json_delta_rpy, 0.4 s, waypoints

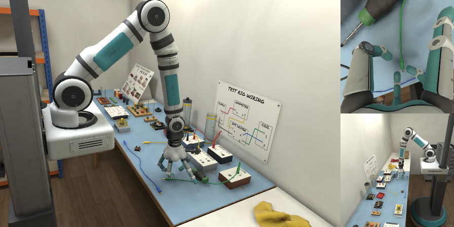R 451 -50 35, 9 0 -100, -100 -2 -9, 44, tips 0 -30 133, 109 -35 133, 17 24 132, -18 24 133, -110 -36 132. Base. Camera -39 -802 665, 47 80 -36, 87 -48 7

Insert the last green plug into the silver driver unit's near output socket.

{"arm": {"position": {"x": 0.4, "y": 1.2, "z": -38.2}, "rotation": {"roll": -0.1, "pitch": 0.1, "yaw": -1.9}, "thumb": {"thumb_x": 0.0, "thumb_y": 1.5, "thumb_z": 0.0}, "index": {"index_x": 3.3, "index_y": -1.0, "index_z": -3.3}, "middle": {"middle_x": 0.0, "middle_y": 0.1, "middle_z": -0.1}, "ring": {"ring_x": -0.1, "ring_y": 0.0, "ring_z": -0.1}, "little": {"little_x": -3.5, "little_y": -1.1, "little_z": -3.5}}}
